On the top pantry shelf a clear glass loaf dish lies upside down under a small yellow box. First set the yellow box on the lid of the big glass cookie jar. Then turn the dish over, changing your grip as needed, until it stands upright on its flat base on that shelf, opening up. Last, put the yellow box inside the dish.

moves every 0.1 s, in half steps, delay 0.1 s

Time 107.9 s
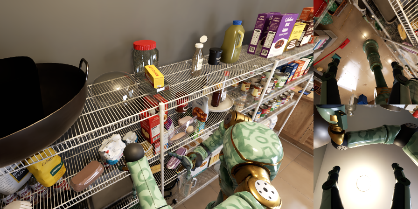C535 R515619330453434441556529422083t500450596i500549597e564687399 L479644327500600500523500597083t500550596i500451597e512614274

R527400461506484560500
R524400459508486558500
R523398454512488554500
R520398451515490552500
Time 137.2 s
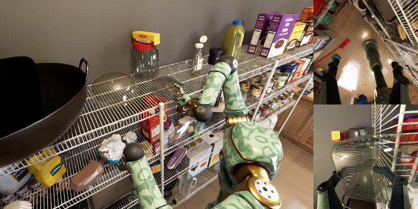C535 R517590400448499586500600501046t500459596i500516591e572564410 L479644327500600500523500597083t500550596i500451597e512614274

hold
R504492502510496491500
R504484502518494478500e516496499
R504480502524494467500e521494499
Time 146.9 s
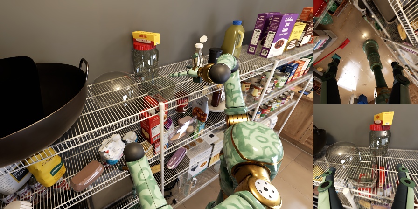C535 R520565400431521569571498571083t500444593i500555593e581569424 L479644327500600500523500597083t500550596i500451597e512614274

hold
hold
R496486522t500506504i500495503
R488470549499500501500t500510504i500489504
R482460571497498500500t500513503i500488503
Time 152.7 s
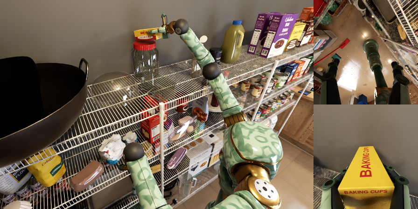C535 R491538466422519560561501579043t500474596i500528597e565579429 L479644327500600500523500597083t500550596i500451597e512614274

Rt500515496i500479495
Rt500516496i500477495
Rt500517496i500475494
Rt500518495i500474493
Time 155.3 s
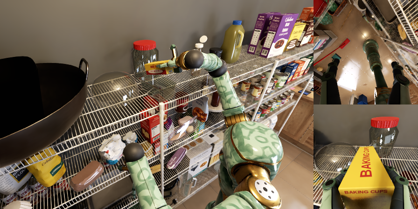C535 R503563412439536571576500566042t500475596i500528597e569573425 L479644327500600500523500597083t500550596i500451597e512614274

hold
hold
R503498500
R501498501
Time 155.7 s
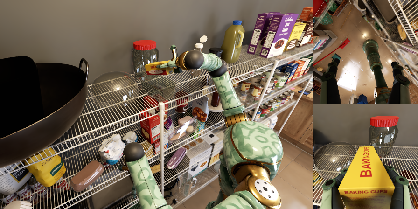C535 R503563413439536570575500566042t500475596i500528597e569573425 L479644327500600500523500597083t500550596i500451597e512614274

hold
hold
hold
R501512504495500494500
R497526508488500490500
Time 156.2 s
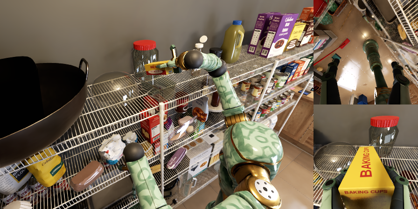C535 R503563413439536570575500566042t500475596i500528597e569573425 L479644327500600500523500597083t500550596i500451597e512614274

R495536510486500488500
R495544510488500490500
R500546508
R501542504
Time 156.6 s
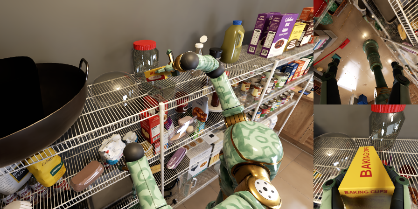C535 R501572415442548566575500566042t500475596i500528597e567577429 L479644327500600500523500597083t500550596i500451597e512614274

R503538503
R503534500497500497500e498508507
R504528499489500491500e503500500
R506524497482500487500e502496496
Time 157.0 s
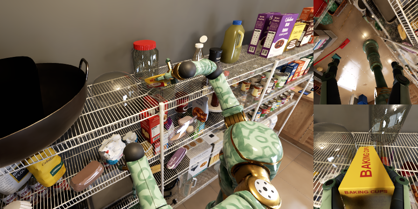C535 R501581416443550565575500566042t500475596i500528597e567578431 L479644327500600500523500597083t500550596i500451597e512614274

R506522497480500481500e496498496
R506520497480500481500
R504522499481500482500
R504520499481500485500e494502500
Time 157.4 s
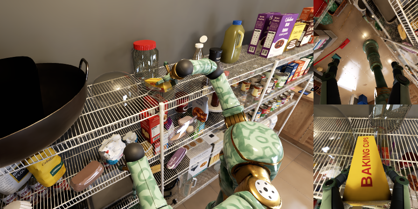C535 R502585415450565558575500566042t500475596i500528597e567578431 L479644327500600500523500597083t500550596i500451597e512614274

R506520497483500488500e499498499
R509518498488500490500e499498499
R509514498492500491500
R506510497493500493500
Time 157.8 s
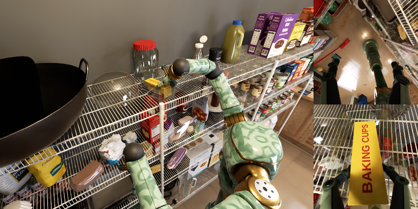C535 R502591414458577548575500566042t500475596i500528597e567579431 L479644327500600500523500597083t500550596i500451597e512614274

R504506499
hold
hold
hold
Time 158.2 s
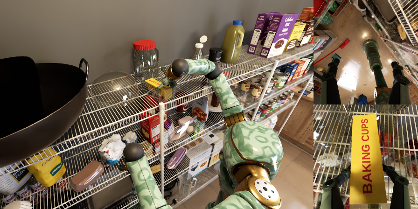C535 R502592414460579547575499566042t500475596i500528597e567579431 L479644327500600500523500597083t500550596i500451597e512614274

Rt500510498i500486498
Rt500501500i500500501
Rt500498500i500502500
Rt500496500i500503500
Rt500493500i500505500
Ri500504500
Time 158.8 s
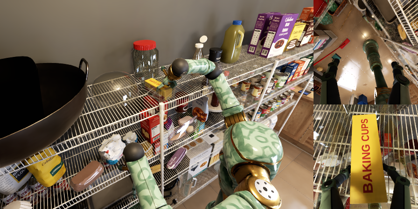C535 R502592414460579547575499566050t500471596i500532597e567579431 L479644327500600500523500597083t500550596i500451597e512614274

Ri500501500
hold
R504492499
R506480497503502503500
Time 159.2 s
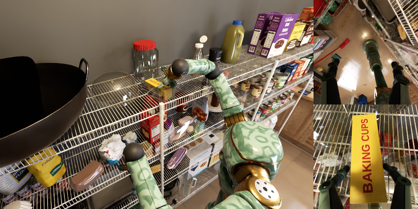C535 R502592414460579547575499566055t500467596i500533597e567579431 L479644327500600500523500597083t500550596i500451597e512614274

R507466493505502506500
R510454488508500509500
R524444475515498516500t500497500i500503500
R538434459527498527500
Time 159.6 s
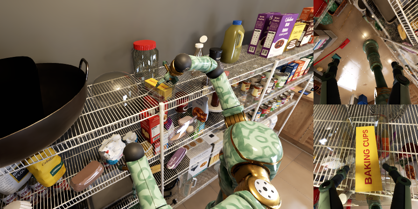C535 R504584412456574551576500565055t500467596i500533597e567576429 L479644327500600500523500597083t500550596i500451597e512614274

R553436443535496535500t500490500i500511500
R562450432537494537500t500490500
R559468432531492531500t500492500i500509500e534472469
R550484443522492524500t500492500i500507500
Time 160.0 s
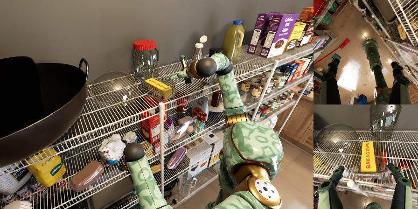C535 R516571397437542565572502569078t500455597i500544597e576568421 L479644327500600500523500597083t500550596i500451597e512614274

R534494463514494515500t500495500
R515498486i500503500
R506500500501500501500
hold
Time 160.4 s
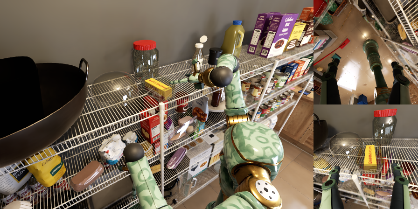C535 R520570392432534566570502571083t500450596i500550597e578566419 L479644327500600500523500597083t500550596i500451597e511614275

hold
R506498500
hold
R506498500
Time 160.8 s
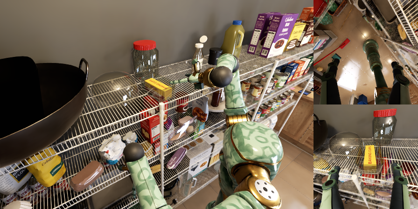C535 R520570393432534566570503571083t500450596i500550597e579566419 L479644327500600500523500597083t500550596i500451597e512614274

R506498500
hold
hold
hold
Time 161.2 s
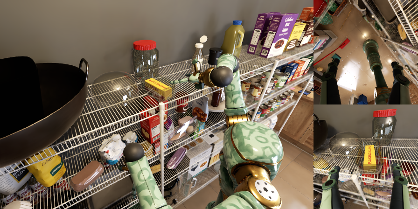C535 R520570392432534566570502571083t500450596i500550597e579566419 L479644327500600500523500597083t500550596i500451597e512614274

hold
hold
hold
hold
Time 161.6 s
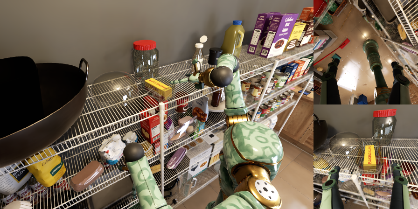C535 R520570392432534566570502571083t500450596i500550597e579566419 L479644327500600500523500597083t500550596i500451597e512614274

done
